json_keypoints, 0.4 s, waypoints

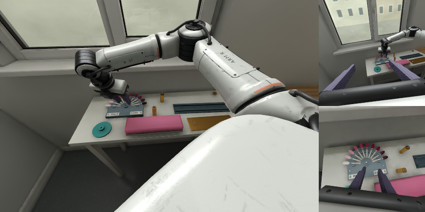R 557 -169 106, 27 -32 -91, -78 -62 -1, 46. L 327 237 367, 70 -64 -33, -67 -74 2, 128. Base. Head -40 45. Camera 133 -52 469, 55 -45 -71, -64 -77 0
{"right": {"points": [524.4, -130.4, 214.6, 582.7, -148.2, 106.1, 531.2, -189.3, 105.2]}, "left": {"points": [243.5, 313.8, 406.0, 277.8, 182.4, 368.2, 376.8, 292.4, 365.7]}, "base": [0.0, 0.0, 0.000], "head": [-0.691, 0.783]}

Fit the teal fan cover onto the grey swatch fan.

{"right": {"points": [509.7, -102.7, 214.2, 571.0, -94.3, 106.2, 541.3, -153.2, 105.0]}, "left": {"points": [243.4, 313.6, 406.2, 277.8, 182.2, 368.5, 376.8, 292.1, 365.9]}, "base": [-0.1, 0.1, 0.000], "head": [-0.689, 0.782]}
